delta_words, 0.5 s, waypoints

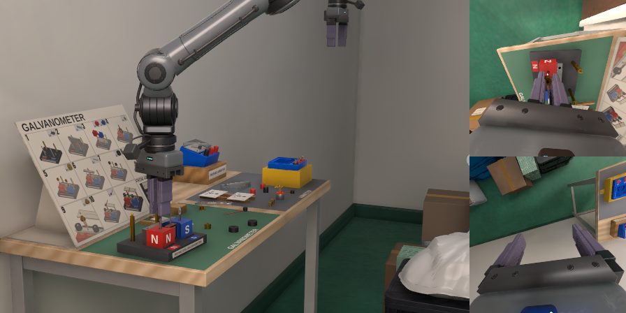R 362 25 2382, 0 100 0, -50 0 -87, 94. L -152 352 1323, 0 100 0, -74 0 67, 15. Base. Camera 452, 0 18 98, 100 -1 0

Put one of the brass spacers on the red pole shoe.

R right 0 L down 3 cw 17 close 14 B500500500
